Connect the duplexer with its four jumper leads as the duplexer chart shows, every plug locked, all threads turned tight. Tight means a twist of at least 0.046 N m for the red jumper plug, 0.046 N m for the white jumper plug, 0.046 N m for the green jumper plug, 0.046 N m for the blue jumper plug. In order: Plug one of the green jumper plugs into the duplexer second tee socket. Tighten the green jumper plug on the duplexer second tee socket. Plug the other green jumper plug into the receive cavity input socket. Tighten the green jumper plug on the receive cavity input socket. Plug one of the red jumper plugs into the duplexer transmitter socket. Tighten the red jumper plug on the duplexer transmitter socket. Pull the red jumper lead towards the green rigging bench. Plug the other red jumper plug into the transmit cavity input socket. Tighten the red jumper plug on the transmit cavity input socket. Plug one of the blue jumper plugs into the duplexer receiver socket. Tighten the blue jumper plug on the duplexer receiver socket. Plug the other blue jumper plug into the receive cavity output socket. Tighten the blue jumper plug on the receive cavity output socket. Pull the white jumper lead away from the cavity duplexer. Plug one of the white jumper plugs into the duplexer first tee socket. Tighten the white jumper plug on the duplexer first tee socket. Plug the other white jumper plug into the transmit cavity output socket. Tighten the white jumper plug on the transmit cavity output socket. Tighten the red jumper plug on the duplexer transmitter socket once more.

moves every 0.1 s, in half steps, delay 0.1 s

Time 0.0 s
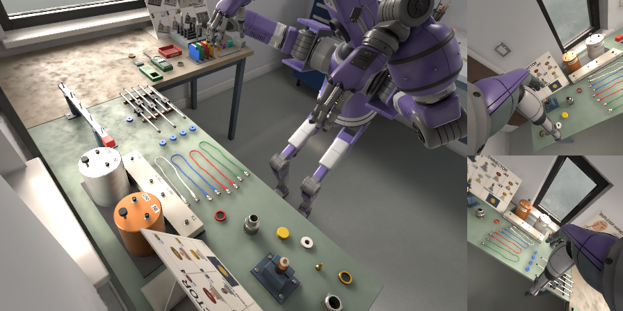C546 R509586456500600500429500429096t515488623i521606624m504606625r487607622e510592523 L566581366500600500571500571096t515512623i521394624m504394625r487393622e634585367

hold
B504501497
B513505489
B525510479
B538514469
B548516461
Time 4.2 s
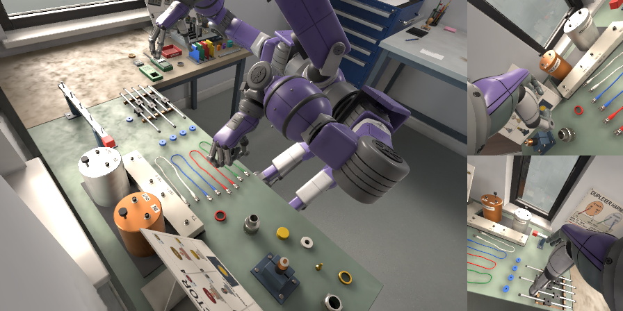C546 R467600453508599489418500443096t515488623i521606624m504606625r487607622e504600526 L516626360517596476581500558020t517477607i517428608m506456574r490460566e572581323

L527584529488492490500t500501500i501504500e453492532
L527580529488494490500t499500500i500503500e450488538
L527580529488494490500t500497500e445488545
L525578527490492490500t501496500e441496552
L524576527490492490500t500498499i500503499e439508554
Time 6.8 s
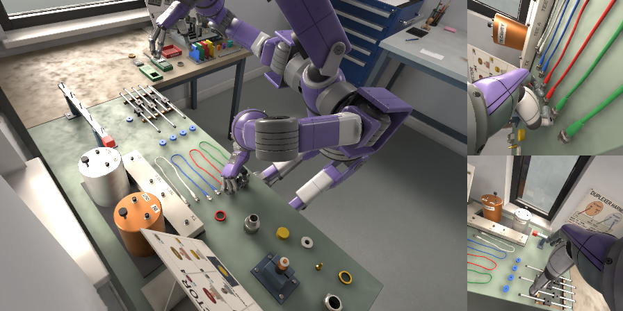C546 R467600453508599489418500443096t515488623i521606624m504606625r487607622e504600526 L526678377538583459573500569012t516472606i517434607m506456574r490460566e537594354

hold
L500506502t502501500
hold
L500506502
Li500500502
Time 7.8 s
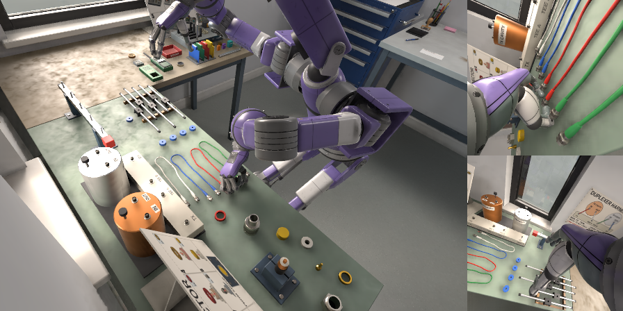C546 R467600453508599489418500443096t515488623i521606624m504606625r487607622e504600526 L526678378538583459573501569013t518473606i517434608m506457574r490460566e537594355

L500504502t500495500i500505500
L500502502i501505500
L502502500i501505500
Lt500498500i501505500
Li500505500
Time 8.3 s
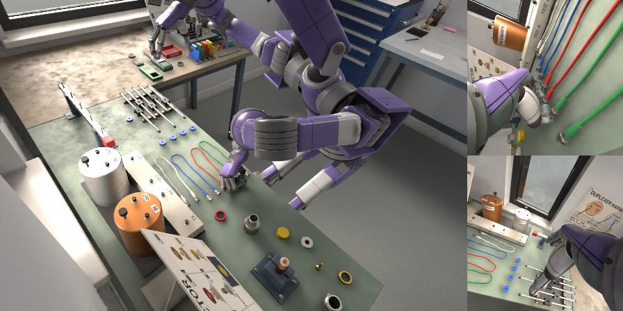C546 R467600453508599489418500443096t515488623i521606624m504606625r487607622e504600526 L526678378538583459573500569006t517468606i518439608m506457574r490460566e537594355

Lt500498500i500505500
Lt500501500i500501500
Lt501495497i501505497m500500499r500500499
Lt501489494i502511494m500500497r500500497
Lt502484491i503514491
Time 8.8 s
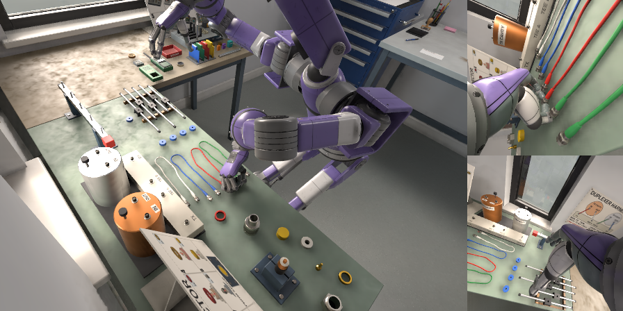C546 R467600453508599489418500443096t515488623i521606624m504606625r487607622e504600526 L526678378538583459573500569002t518466605i518442607m506457573r490460565e537594355

Lt502488494i503512493m500500497r500500497
Lt502487494i503514492m500500497r500500497
Lm500500497
Lm500500497r500500497
Lt502488494m500500497r500499497
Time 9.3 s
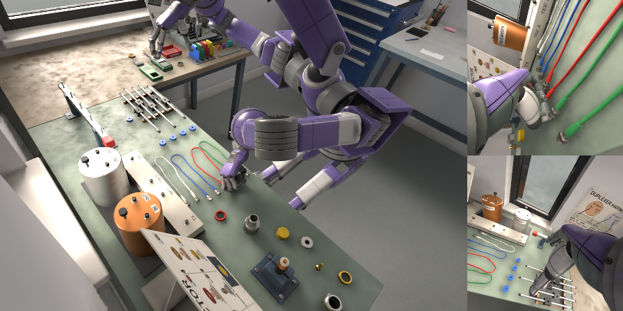C546 R467600453508599489418500443096t515488623i521606624m504606625r487607622e504600526 L526678378538583460573500569000t517465605i519442607m506456568r490460561e537594355

L500494498504500503500i503513492m500500497
L499478496512498512500i503514491m500500497r500499497
L492468486520494522500t502491495i502511493m500500497
L483470472525484527500t501495498i501507496r500499498
L475476461527476531500t500497499i501506497m500499498
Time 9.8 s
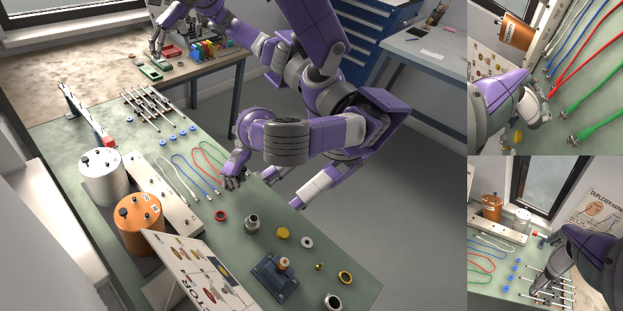C546 R467600453508599489418500443096t515488623i521606624m504606625r487607622e504600526 L525674376530591470570500571001t518465605i518442607m506456564r490458557e541591349

L472482454527472531500r500499499
L470486454523472531500m500499499r500499499e558496442
L470488456520472532500t501493497i502508496m500499500e554498451
L470488454518472534500e550504459
L468488453516470535500
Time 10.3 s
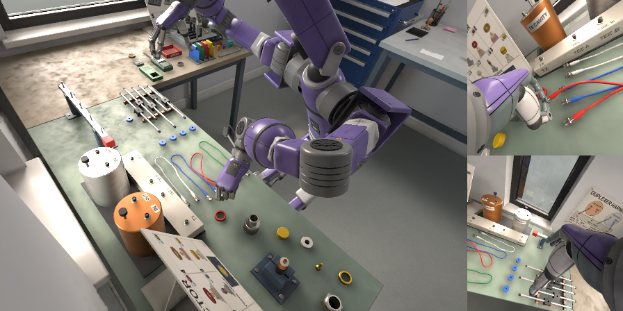C546 R467600453508599489418500443096t515488623i521606624m504606625r487607622e504600526 L514669364501600499546500589002t518466606i519443608m506455562r490457555e560589328

L468488451515470537500
L468488451513470539500
L466488451511470541500t500493497
L466488451509468540500
L466488453507468540500t501492497i501510495e526546480
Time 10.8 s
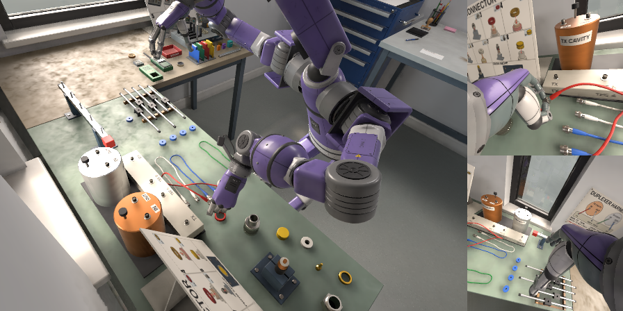C546 R467600453508599489418500443096t515488623i521606624m504606625r487607622e504600526 L503666351464593507518500598002t518466606i520443608m506455562r490457555e570595320

L468488455503470539500t501493497i501508495e526562478
L471490458501474537500t501492496i501510494e521562486
L476492465500478531500t501490495i501511493e514550492
L484494477498486520500t502488494i502513492e507534497
L492498488498492512500e504528499
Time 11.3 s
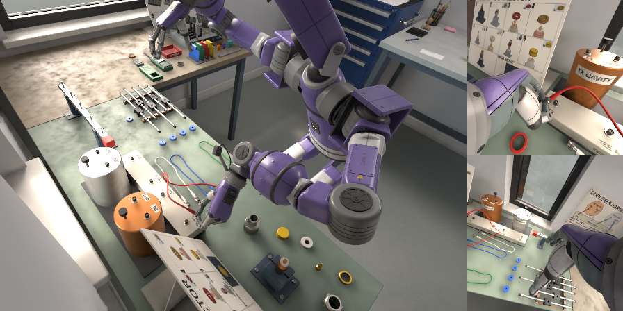C546 R467600453508599489418500443096t515488623i521606624m504606625r487607622e504601526 L495662341438578498496500600002t518466606i518443608m506455562r490457555e575609317

L497500495499496506500t501493497i502508495e502518500
hold
hold
hold
hold
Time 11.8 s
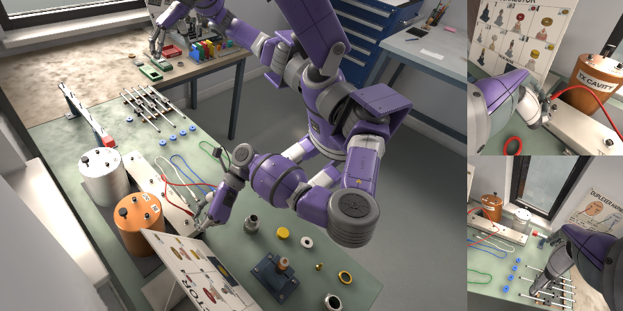C546 R467600453508599489418500443096t515488623i521606624m504606625r487607622e504600526 L495662340436577496495500600002t518466606i519443608m506455562r490457555e575611317

hold
L498496500
L496492499
L496486499
L498482500
L500476500
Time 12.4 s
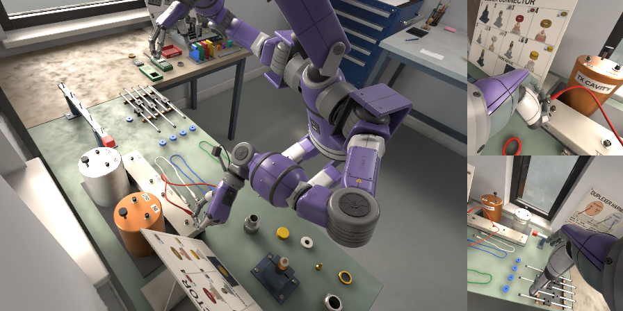C546 R467600453508599489418500443096t515488623i521606624m504606625r487607622e504600526 L494660340436577496495500600002t518466606i519443608m506455562r490457555e575610317

L504472503500500498500
L512472514500508488500
L521476528501518474500
L530490538499524463500e493468505
L534504547496530455500i501509494e487470506
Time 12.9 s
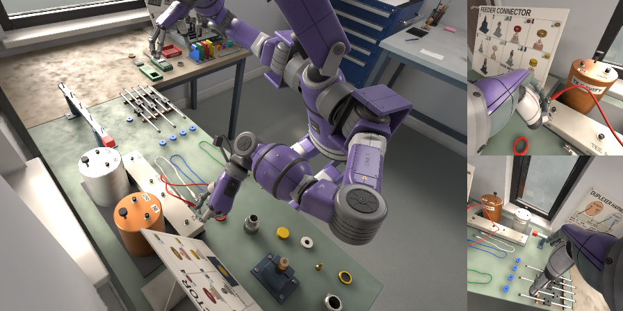C546 R467600453508599489418500443096t515488623i521606624m504606625r487607622e504600526 L498654344447585501504500600002t518466606i519443608m506455562r490457555e575604317

L536514549495532452500t501491496i502510493e478478510
L535518551493532452500i502509494e469484515
L533518551488532453500i502510494e459480521
L531516551486530455500t501489495i500512492e450478529
L533518551484530456500t501490496i500511493e444464538
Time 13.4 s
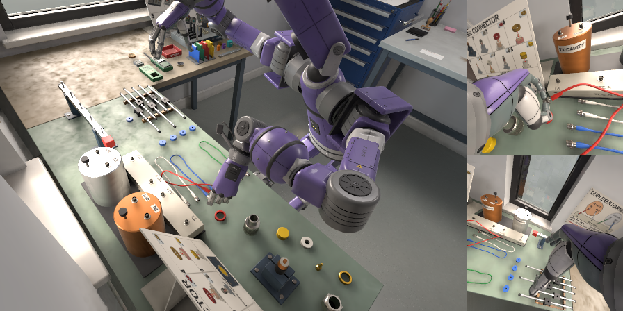C546 R467600453508599489418500443096t515488623i521606624m504606625r487607622e504600526 L508658357485599504531501595002t518466606i521443608m506455562r490457555e569599320

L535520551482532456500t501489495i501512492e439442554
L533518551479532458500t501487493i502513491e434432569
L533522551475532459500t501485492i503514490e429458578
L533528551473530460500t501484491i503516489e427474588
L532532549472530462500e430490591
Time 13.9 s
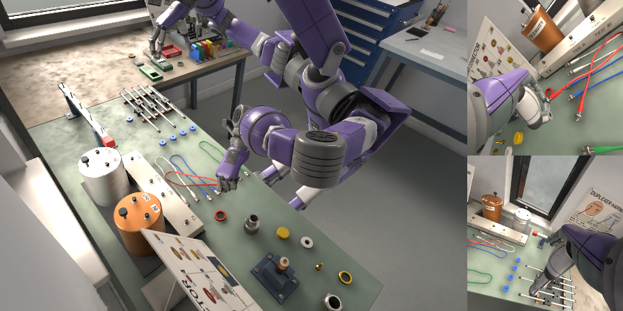C546 R467600453508599489418500443096t515488623i521606624m504606625r487607622e504600526 L521664371526594479561501580002t519466606i519443608m506455562r490457555e547585342

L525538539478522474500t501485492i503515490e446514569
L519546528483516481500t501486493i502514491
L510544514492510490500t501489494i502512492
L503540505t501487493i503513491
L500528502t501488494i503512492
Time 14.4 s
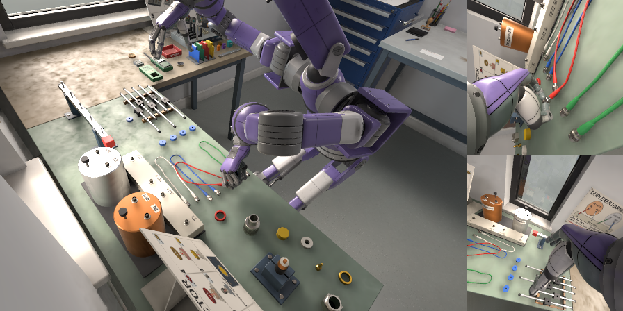C546 R467600453508599489418500443096t515488623i521606624m504606625r487607622e504601525 L526675378538583459573500569002t519466606i518444608m506455562r490457555e537592355

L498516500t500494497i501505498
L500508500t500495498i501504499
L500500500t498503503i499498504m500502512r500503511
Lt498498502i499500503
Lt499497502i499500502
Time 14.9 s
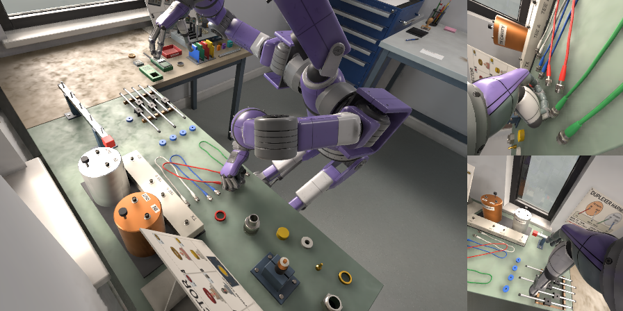C546 R467600453508599489418500443096t515488623i521606624m504606625r487607622e504601525 L526678378538583459573500569000t518461605i520448607m506457568r490459560e537594355

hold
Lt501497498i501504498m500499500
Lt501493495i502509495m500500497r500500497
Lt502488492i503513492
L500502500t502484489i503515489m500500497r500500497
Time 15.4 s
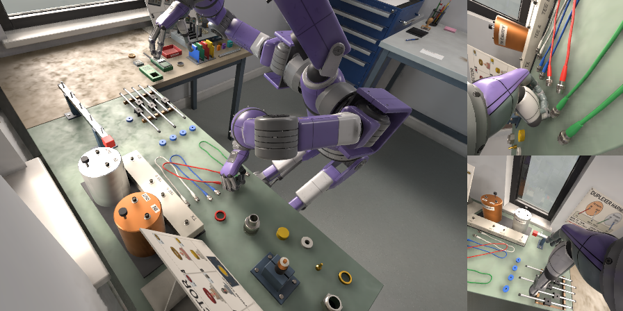C546 R467600453508599489418500443096t515488623i521606624m504606625r487607622e504601525 L526678378538583459573500569000t517459606i519449608m506457572r490460565e537594355

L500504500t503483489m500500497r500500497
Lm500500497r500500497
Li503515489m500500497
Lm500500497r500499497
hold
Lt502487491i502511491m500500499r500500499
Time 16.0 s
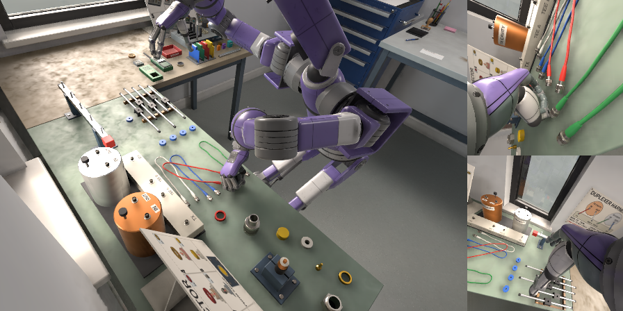C546 R467600453508599489418500443096t515488623i521606624m504606625r487607622e504601525 L526678378538583459573500569000t518459606i520450607m507457566r490459559e537594355

Lt501498497i500499497m500500502r500501503
Lt500510501i498487500m500500505r500501506
Lt500513501i498485501m500500506r500501506
Li498487502m500500502r500500505
Lt500508501m500500502
Lt500505501m500500503
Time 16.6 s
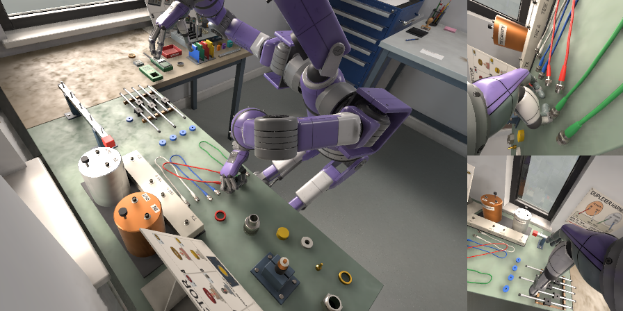C546 R467600453508599489418500443096t515488623i521606624m504606625r487607622e504601525 L526678378538583459573500569010t517470606i518434608m507457571r490460566e537594355

Lt500504500
Lt500503500
hold
L502494498t500499500
L505486497498500498500
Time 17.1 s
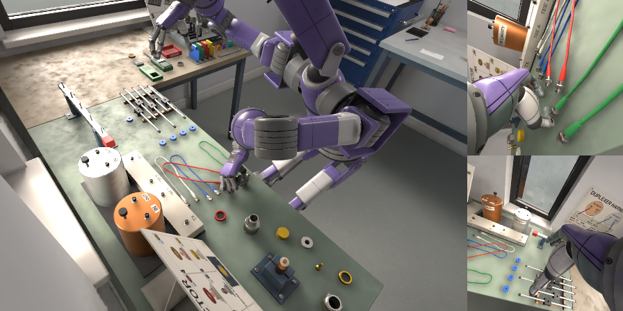C546 R467600453508599489418500443096t515488623i521606624m504606625r487607622e504601525 L526678378538583459573500569015t517475607i517433608m507457575r490460566e537594355

L505480495t500498500
L505476495
L505476495
L503478494
L503482496
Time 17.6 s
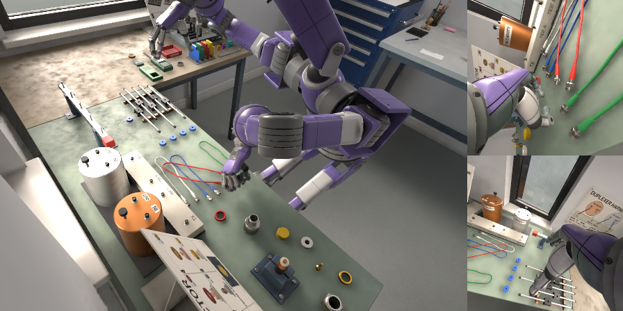C546 R467600453508599489418500443096t515488623i521606624m504606625r487607622e504601525 L527673377539583459573500568013t517473607i517433608m507457575r490460566e539590353

L502488498
L502492498
hold
hold
hold
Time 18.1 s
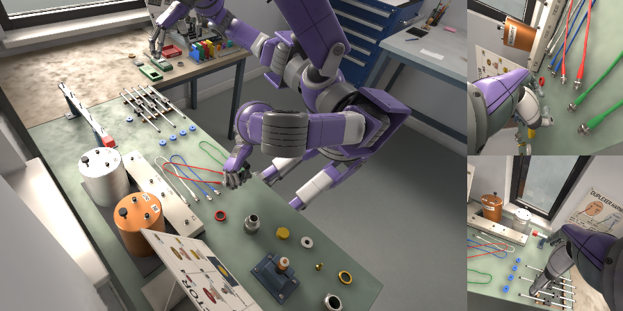C546 R467600453508599489418500443096t515488623i521606624m504606625r487607622e504601525 L528670376539582459573500569013t517473607i517433608m507457575r490460566e540588352

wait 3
L518500522500498500500
L537500543502496500500e482508529
L543500551e479500547
Re500502500 L542502546500498500500e479496549
L532500536500496500500e484512534
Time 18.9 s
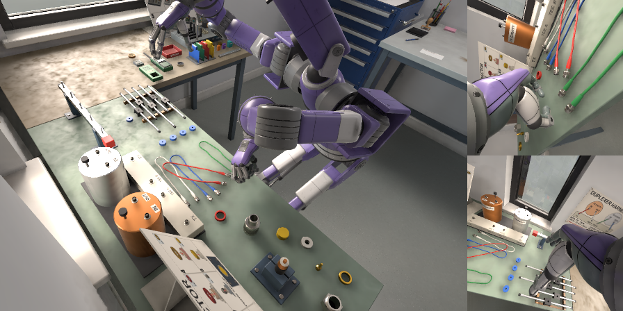C546 R467600453508599489418500443096t515488623i521606624m504606625r487607622e503601525 L537670386539583460571500570013t517473607i517433608m507457575r490460566e536589360

L520500524e490522510
L512502512e496522499
Le498518498
hold
hold
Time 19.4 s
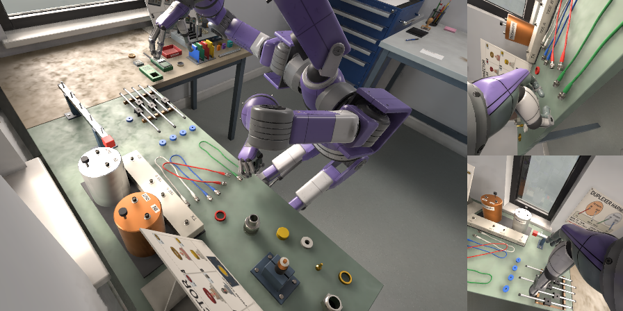C546 R467600453508599489418500443096t515488623i521606624m504606625r487607622e504601525 L540670389540583461570500571013t517473607i517433608m507457575r490460566e534593361

L500500500
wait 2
L500516500500498500500
L498532502e494540497
L493536507500498500500e495560495
L488530512500498500500e496558499
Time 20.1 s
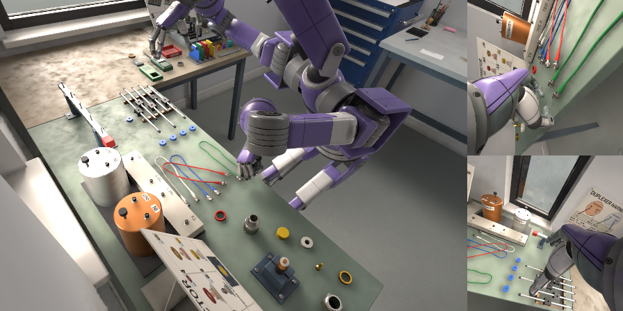C546 R467600453508599489418500443096t515488623i521606624m504606625r487607622e504601525 L539675390540583461569500572013t517473607i517433608m507457575r490460566e533601361

L485520516500498500500e495536505
L485512516e495520513
L488506510
L493504505
L497502504
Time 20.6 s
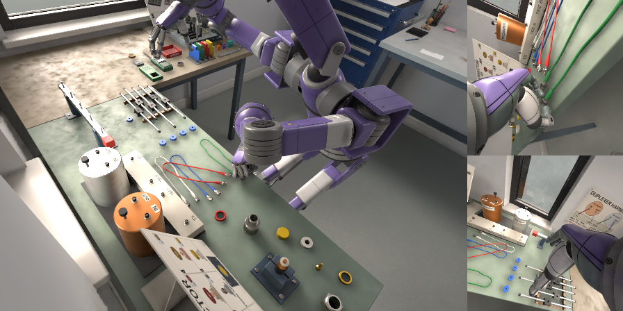C546 R467600453508599489418500443096t515488623i521606624m504606625r487607622e504600526 L536678393541583461569500573013t517473606i517433608m507457575r490460566e533606363

hold
hold
hold
hold
Lt501496500i501505500
hold
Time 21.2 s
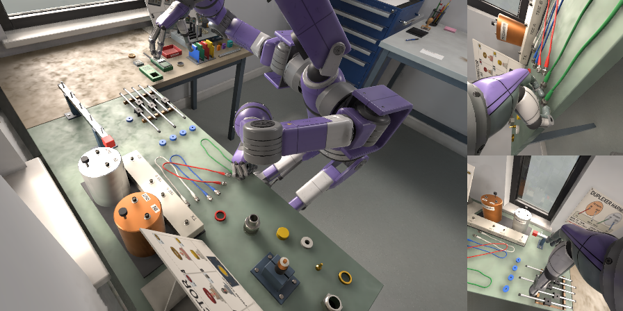C546 R467600453508599489418500443096t515488623i521606624m504606625r487607622e504601526 L536678393541583462569500573012t517473606i517433608m507457575r490460566e532606363

hold
Lt500498500i500505500
Lt500498500i500505500
Lt500498500
Lt500497500i500505500
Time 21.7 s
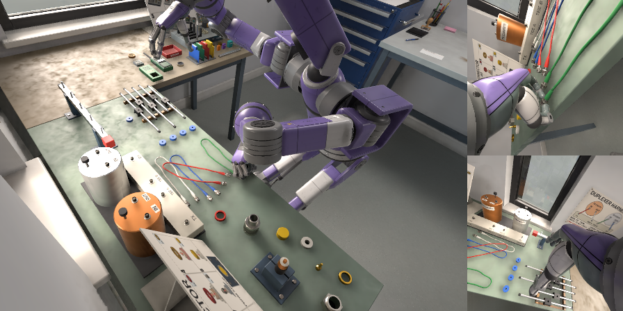C546 R467600453508599489418500443096t515488623i521606624m504606625r487607622e504601526 L536678393541583462569500573004t517468606i518440608m507457575r490460566e532606363

Lt500498499i500503499m500500499r500500499
Lt501492496i502508496m500500497r500500497
Lt502486492i503513492
Lt502485492i503514491m500500497r500500497
Lt502484492i503516491m500500497r500500497
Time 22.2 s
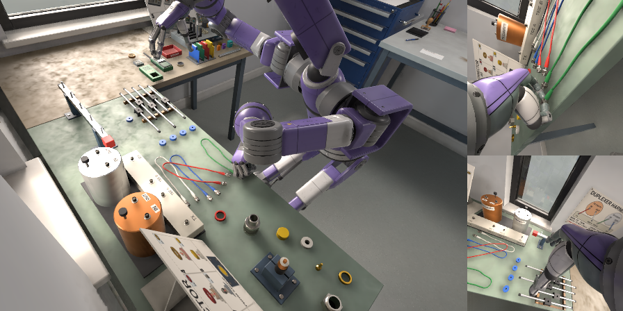C546 R467600453508599489418500443096t515488623i521606624m504606625r487607622e504601526 L536678393541583462569500573002t517466605i519442607m507457572r490460564e533606363

Lt502485492m500500497
Lm500500497r500500497
L498488500507500507500m500500497r500499497
L494472497517498519500e513464472
L477468490520492524500t502488494i503513492m500500497r500499497e518438469
